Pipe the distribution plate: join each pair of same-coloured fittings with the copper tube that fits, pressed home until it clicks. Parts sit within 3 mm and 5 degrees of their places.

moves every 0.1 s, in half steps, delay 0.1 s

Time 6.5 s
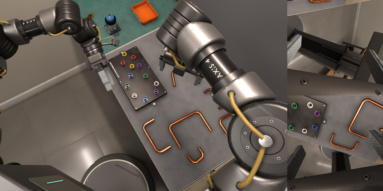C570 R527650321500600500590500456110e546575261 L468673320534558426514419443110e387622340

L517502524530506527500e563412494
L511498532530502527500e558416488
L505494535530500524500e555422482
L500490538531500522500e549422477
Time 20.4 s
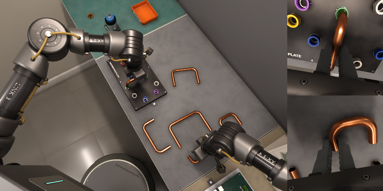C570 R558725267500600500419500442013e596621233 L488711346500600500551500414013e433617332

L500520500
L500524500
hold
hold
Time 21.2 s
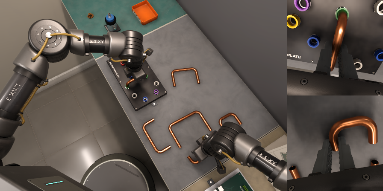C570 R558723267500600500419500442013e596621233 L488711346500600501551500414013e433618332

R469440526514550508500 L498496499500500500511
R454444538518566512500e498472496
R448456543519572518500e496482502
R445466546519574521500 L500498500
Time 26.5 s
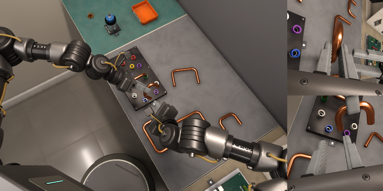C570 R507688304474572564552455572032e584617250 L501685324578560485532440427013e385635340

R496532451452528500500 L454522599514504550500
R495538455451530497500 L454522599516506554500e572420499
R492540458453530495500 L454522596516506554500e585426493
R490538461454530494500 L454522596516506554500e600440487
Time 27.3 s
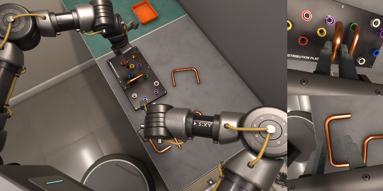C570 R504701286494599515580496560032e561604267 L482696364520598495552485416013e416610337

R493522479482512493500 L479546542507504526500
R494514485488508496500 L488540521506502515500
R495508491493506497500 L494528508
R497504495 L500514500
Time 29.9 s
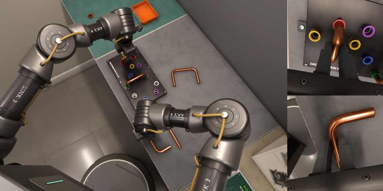C570 R500725285500600500586500551013e550623276 L477710374499600500551501414013e435621331

L500512500
L500516500
R500500500 L500516500
L500522500
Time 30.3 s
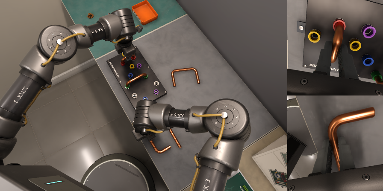C570 R500725285500600500586500551013e550623276 L477711374499600501551501414013e436622331

L500526500
hold
hold
R502496504 L500510500
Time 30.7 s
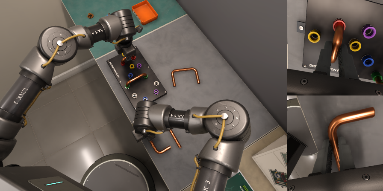C570 R500725284500600500586500551013e550623276 L477711374499600501551501414013e436622331

R500488503 L500498500
R500478503 L500496500
R499468502500500503500 L500494500500500500511
R502458504498502509500e524466486
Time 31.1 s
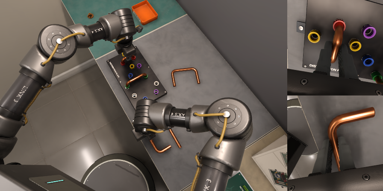C570 R500722285500600500586500551013e551621275 L477711374499600500551501414013e435622331

R505454509497506513500
R508456516495506516500
R509460520493506518500
R511462524494506521500
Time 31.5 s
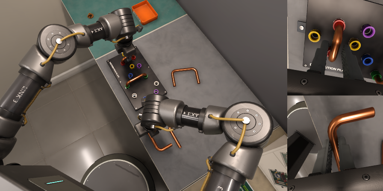C570 R501713287490599498587510548013e557615272 L477710374499600501551501414024e435621331

R512466527494508521500 L498496499
R513468526494508521500 L498476499500502500500
R513470526494506521500 L502454494500506497500
R512470527493506522500 L513434474502524491500
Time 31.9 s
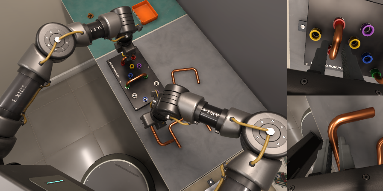C570 R504706293475597494587525542013e566614266 L477707374499600501550501414024e435620332

R513472528491508521500 L524426448505544484506e431424516
R513472528492508519500 L533432429509556479500e420426513
R512472527492508519500 L536444419513562477500e428444509
R513474528493506522500 L540456414516566477500e442458505
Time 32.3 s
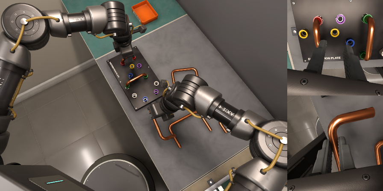C570 R507699300459591490584542535013e573615261 L483692361514599505515503401030e419603334

R516476528491506521500 L541464417517566478500e455466502
R518474529491506521500 L541468420522564479500
R516472531491506521500 L539470419525564479500
R515472530492506519500 L538470418526564480500
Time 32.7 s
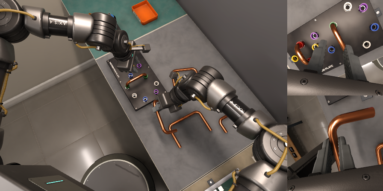C570 R510694305446583486578555529013e574616260 L490686346530595509475517405030e413598335

R515472530491506518500 L538470420531562481500
R515472530491506518500 L538470420535560482500e502478491
R515474530492506517500 L541470417537560483500e512476489
R514478527493504512500 L545472415537556483500e527480486
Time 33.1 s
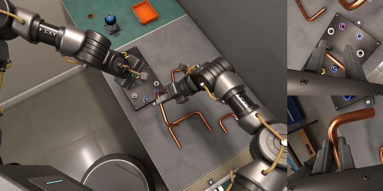C570 R513689311435574484571567522013e574617260 L498679329547587513441543431030e410594334

R514480524494502511500 L550476415538552484500
R511482519495502509500 L554486420537546486500
R509486515497502507500 L555498434532538489500
R507492511 L544510461521524493500
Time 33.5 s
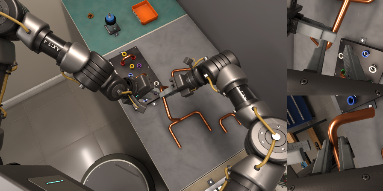C570 R515685316429568482566573518013e570616263 L509675312561577516428563470030e418591330

R502494507499500502500 L531516484514514496500
L514510498
R499498502 L502504501
hold
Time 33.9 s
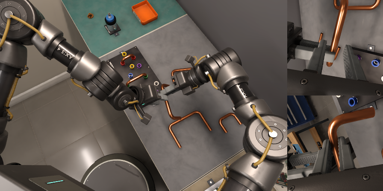C570 R516684317428567482565574517013e569616264 L515678309565574517428567482030e426594329

hold
hold
hold
L512514502
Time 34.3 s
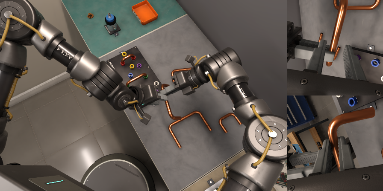C570 R516684317428567482565574517013e569616264 L515678309565574517428567482030e426594329

L522526505
L526528506
L523524506
L515516504
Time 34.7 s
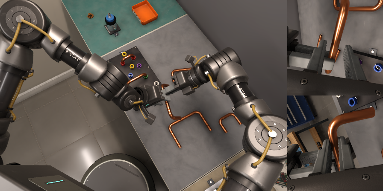C570 R516684317428567482565574517013e569616264 L519682310565574517428567482030e429598330

L507510501500500500470e510504497
hold
hold
hold
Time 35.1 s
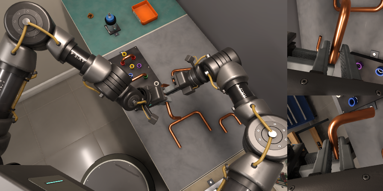C570 R516684317428567482565574517013e569616264 L520684310565574517428567482014e431600329

R500500500
hold
R500500500500500500513
hold
hold
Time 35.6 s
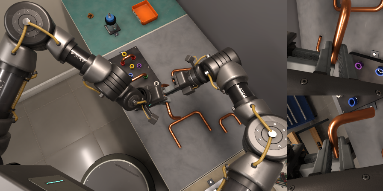C570 R516684317428567482565574517014e569616264 L520684310565574517428567482013e431600329

hold
R503496500
R516484502
R536474503501500498500 L499498502
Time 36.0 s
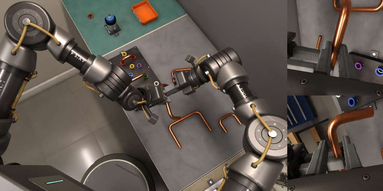C570 R517683317428567482565574517026e569616264 L520684310565574517428567482013e431600329

R571480495507498488500 L491500508499498502500
R601498479512496476506 L481502518497496507500
R614518463513492467500e531450461 L465508534491494518500
R612536456516490464500e535458456 L450510547485490529500
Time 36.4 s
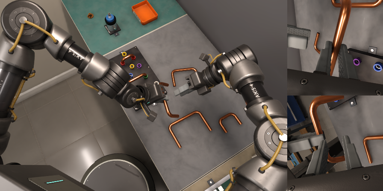C570 R533681315437576485572565522026e571609261 L517685313562577516426564479013e429600330

R606546451516490461500 L436512561482486539500
R601550450516490461500 L428514568479484545500
R601552450514488460500e542498454 L425518568480482548500e505480491
R603552452514488460500e545512454 L428520565481480549500e521486486
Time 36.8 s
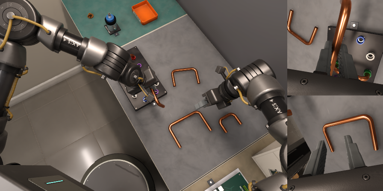C570 R555691305460591491585541534032e579602252 L504688326536593509414537464013e425596330

R604552450514488460500e544522451 L437526557485482544500e533500488
R604550450513488462500e543524450 L447534547488484537500e539514490
R593546454509490466500e538530456 L463540530493490528500
R582540458507492472500e534530458 L476542517495492519500
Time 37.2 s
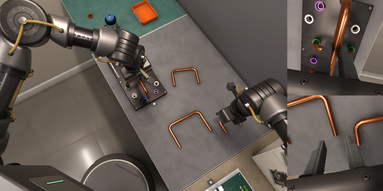C570 R577701295487599497589513544032e588606241 L492694337507600502413507451013e430595328

R561528469505494481500 L489534507497496510500
R539518480503498487500 L496524502
R516508492
hold
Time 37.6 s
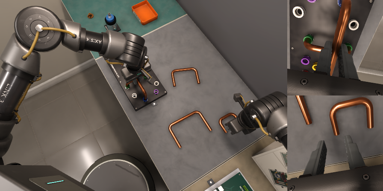C570 R588707289500600500588500548032e594610234 L490700338500600500414500449013e435600327

L499500502
hold
hold
R498506503 L500502500
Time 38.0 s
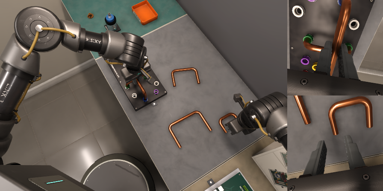C570 R588707289500600500588500547032e594610234 L489700338500600500414500449013e435601328

R495516506 L498506499502500501500
R490532513 L497508500
R489548517 L500508500
R493556512 L500508500
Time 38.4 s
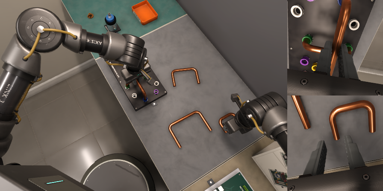C570 R587712291500600500588500547032e593613236 L489702338500600500414500449013e436601328

R498556506 L500506500
R499550502 L500504500
R497542500500498500468 L500504500
R498526499 L500506500500500500500
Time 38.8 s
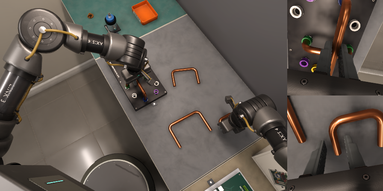C570 R586724292500600500588500548032e591622241 L489703338500600500414500449013e436603328

R500512500 L500506500
hold
R500502500
hold
hold
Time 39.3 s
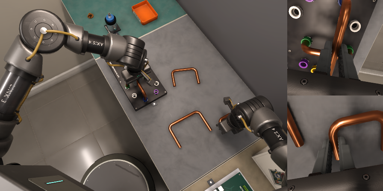C570 R586725292500600500588500548013e591623241 L489704338500600500414500449013e436603328

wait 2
L500506500
L500512500
L500516500
L500516500
L499520502
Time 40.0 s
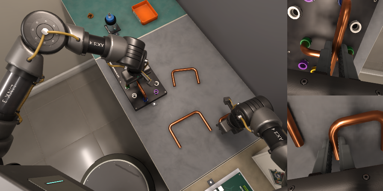C570 R586725292500600500588500548013e591623241 L489705338500600500414500449013e436604328

L499524502
hold
hold
L499522502
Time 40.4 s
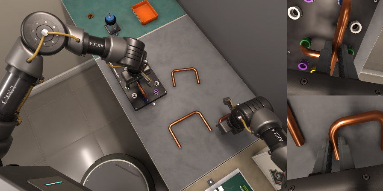C570 R586725292500600500588500548013e591623241 L489706338500600501414501449013e436605328

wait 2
R500484503 L499510502
R496464505500498503500e503470493 L499500502
R473442509499486514500e498456496 L499498502
R442432512496470525500 L499496502500500500511
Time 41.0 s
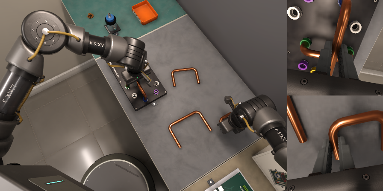C570 R585720292498600500587502549013e592620240 L489706338500600500414500449013e436604328

R415436517497458533500
R403450519497454539500
R399462521501452544500
R399468521505454545500
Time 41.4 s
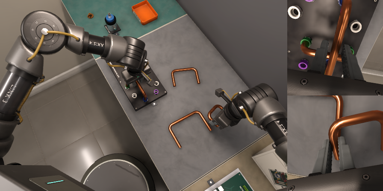C570 R568709296475597494566522572013e589614243 L489705338500600500414500449024e436604328

R401472521509454546500
R404474518511456547500 L498496499
R401474518515456548500e483516527 L498474499
R403474519520460549500e483518525 L501446496501502496500
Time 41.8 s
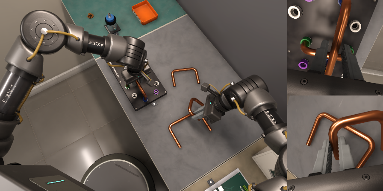C570 R547703300447584486529533590013e585616249 L489704338500600500414500449024e436604328

R403472519521462550500 L507418482505510484500
R401470521524466550500 L512402463508520471506
R399470521525470548500 L514402444512526463500e416432502
R401470521525474546500 L519412431516526461500
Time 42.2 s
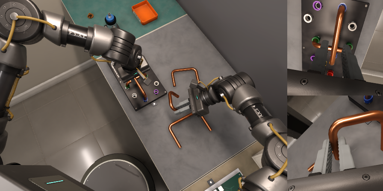C570 R527697304425564481493521598013e580621254 L491687333514599504411515458024e427593329

R415474519521480537500 L526430423516524464500
R431478516518486529500 L533450427513520467500
R453486511512492520500 L533486452509514479500
R471490508508496512500 L525514482504508488500
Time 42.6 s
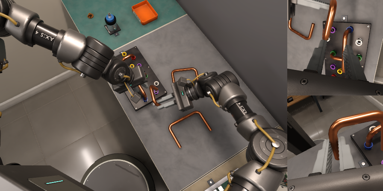C570 R510692308414547478476503597013e576629259 L496674319539591511412541475030e416584328

R486496504 L515518497502504494500
L504508501
R498500499
hold
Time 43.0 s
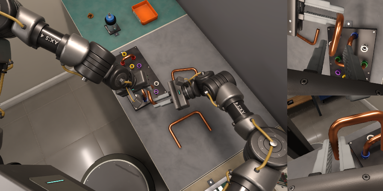C570 R507691309413544478475500597013e576631259 L499677318543590511413544478030e417587329

hold
hold
L506516502
L513532503
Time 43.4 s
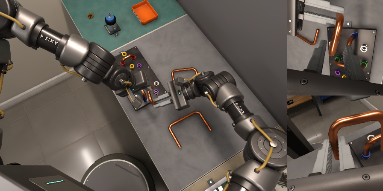C570 R507691309413544478475500597013e576631259 L499677318543590511413544478030e417587329

L517536501
L516528502e519516502
L510518500
L504512501500500500470
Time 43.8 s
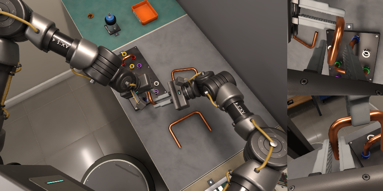C570 R507691309413544478475500597013e576631259 L502683318543590511413544478030e421591330

hold
hold
hold
R500500500500500500513
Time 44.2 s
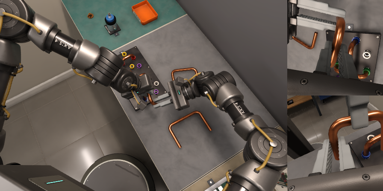C570 R507691309413544478475500597013e576631259 L503685318543590511413544478013e422592330

hold
hold
hold
R503498500
R521490506498502499500
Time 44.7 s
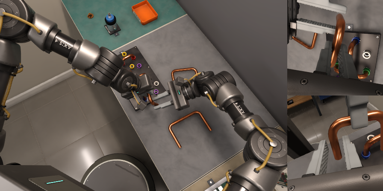C570 R507691309413544478475500597026e576631259 L503685318543590511413544478013e422592330

R541482512495506493500 L499498502
R551488526485520478500 L496498512499498502500
R551500536473532460506 L489496527498496503500
R543512545469542452500 L475492554495494509500
